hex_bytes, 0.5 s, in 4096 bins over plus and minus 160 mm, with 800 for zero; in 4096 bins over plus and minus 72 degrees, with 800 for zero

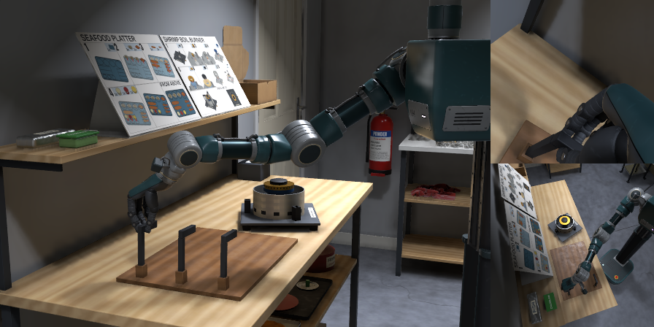R -251 436 1450, -2 100 -6, -93 1 36, 7, tips 16 35 125, 21 57 126, 4 57 125, -13 56 123, -28 54 109. Base. Camera 1390, 0 19 98, 100 0 0

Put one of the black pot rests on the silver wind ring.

7FC800614800800800FFF8057F28018008008008008008008008008007F0809803800800800
